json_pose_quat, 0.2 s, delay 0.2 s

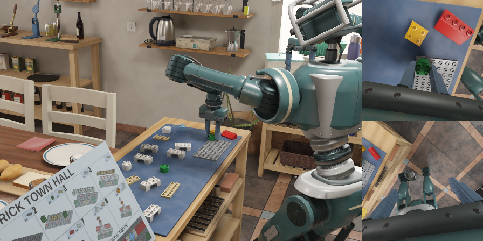R 323 -142 317, 0 0 -100, 0 -100 0, 110. L 419 200 40, 0 -1 -100, -84 -54 0, 30. Base. Camera -1013 1104 722, 83 -44 -35, -46 -89 2
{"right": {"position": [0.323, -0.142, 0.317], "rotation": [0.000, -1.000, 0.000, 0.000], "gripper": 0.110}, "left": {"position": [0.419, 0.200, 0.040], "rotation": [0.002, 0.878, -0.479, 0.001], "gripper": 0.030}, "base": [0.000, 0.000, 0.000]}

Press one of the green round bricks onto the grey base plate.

{"right": {"position": [0.323, -0.141, 0.317]}, "left": {"position": [0.417, 0.203, 0.040], "gripper": 0.000}}
